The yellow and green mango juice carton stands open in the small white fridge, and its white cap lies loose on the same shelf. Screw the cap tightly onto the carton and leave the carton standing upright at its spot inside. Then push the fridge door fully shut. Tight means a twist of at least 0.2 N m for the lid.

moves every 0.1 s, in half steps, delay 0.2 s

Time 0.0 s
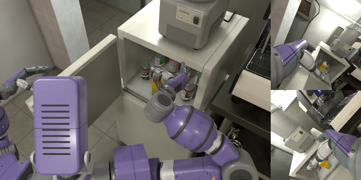C550 R525649399473525593596513524096t515488623i521606624m504606625r487607622e569667314 L405669403593535510505516401096t515512623i521394624m504394625r487393622e356729354

hold
Rm500498500
Ri498500500m500481499r500489501
Ri496500500m500456485r500458494
Ri495500500m502445462r502437467
Rm502459456r503450448
Ri498500500m502483469r502478458
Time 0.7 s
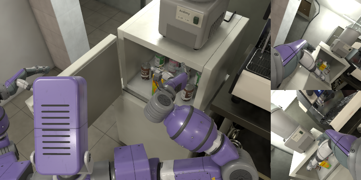C550 R525649399473525593596513524086t515488623i518605624m504572617r487576620e569667314 L405669403593535510505516401096t515512623i521394624m504394625r487393622e356729354

Rr501496480
Rm500499494r500499493
Ri500499500m500500496r500500494
R503502503493502504500t500506501i500494501r500501496
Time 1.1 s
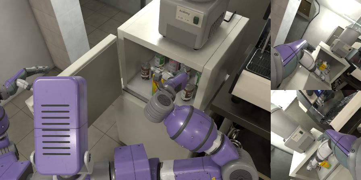C550 R525649399473525593596513524072t515488623i515605624m506544578r490539571e569667314 L405669403593535510505516401096t515512623i521394624m504394625r487393622e356729354

R506506507484504510500t500511501i500489501
R511512512472506521500t500512501i500486501
R516516517462508529500t500513500i500486500
R519526520455512535500t500513500i500487500
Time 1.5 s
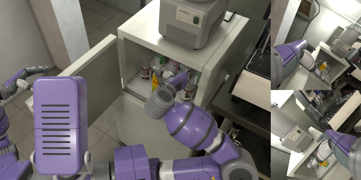C550 R526650400474531591596519521059t515496624i516596625m506544575r490540566e568664313 L405669403593535510505516401096t515512623i521394624m504394625r487393622e356729354

R521540522456516539500t500513500i500494500
R524556523460522542500t500506500i500495500
R526568525465526543500t500504500i500496500
R526578525467528543500t500499500i500498500
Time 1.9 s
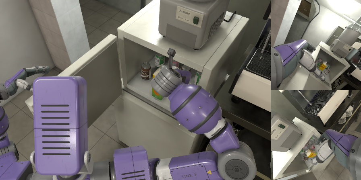C550 R529657404471551581588547502037t515511624i516582625m506544575r490540566e564655314 L405669403593535510505516401096t515512623i521394624m504394625r487393622e356729354

R526586523471528544500t500509499i500491499m500500498r500500498
R525592521473530545500t500501500i500499500m500500499r500501500
R525600521478530548500t500505500i500495500r500500499
R523600521485528549500t500498501i500504501m500500501r500500501
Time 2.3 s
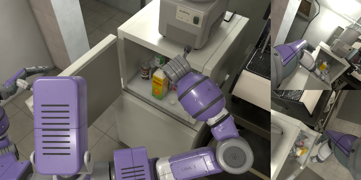C550 R534674409469560574568568473029t515516624i516575625m506544574r490540565e565655320 L405669403593535510505516401096t515512623i521394624m504394625r487393622e356729354

R515596521493522549500t500499500e523574503
R507592523499518548500e509526475
R499596529497522548500e504508481
R491608539490526554500
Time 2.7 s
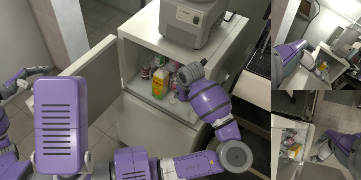C550 R538694414462555575535583456031t515516625i516578626m506544574r490540566e570670325 L405669403593535510505516401096t515512623i521394624m504394625r487393622e356730354

R481610550488528554500
R475610553487528552500
R469606552491530551500
R469600552493532551500
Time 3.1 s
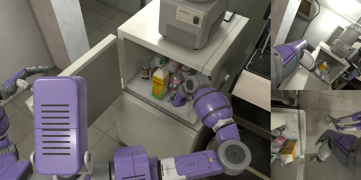C550 R535715422458545579493585448031t515515624i516579626m506544574r490540566e571675325 L405669403593535510505516401096t515512623i521394624m504394625r487393622e356729354

R471604552495534550500
R475598551497534550500
R481596550497536550500
R487594548497538550500
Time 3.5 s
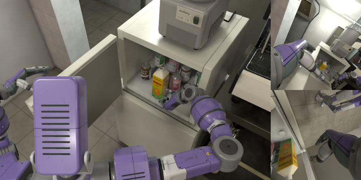C550 R529736433462535586453573450031t515515624i516579626m506544574r490540566e571686333 L405669403593535510505516401096t515512623i521394624m504394625r487393622e356729354

R498590546498538546500
R506588542500542545500
R516580535500544543500
R525570527499546541500
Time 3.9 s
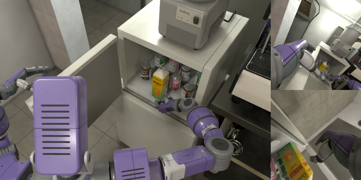C550 R527754443476526593420549465031t515515624i516579626m506544574r490540566e568699340 L405669403593535510505516401096t515512623i521394624m504394625r487393622e356729354

R534558521501548539500
R538548514498552535500
R543536507495554532500
R542528505493554530500
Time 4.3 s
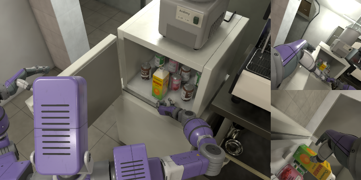C550 R534768449500523597403523495031t515515624i516579626m506544574r490540566e565713340 L405669403593535510505516401096t515512623i521394624m504394625r487393622e356729354

R541518507488554527500
R534508513481552523500
R527502520474550522500
R518500525472544521500
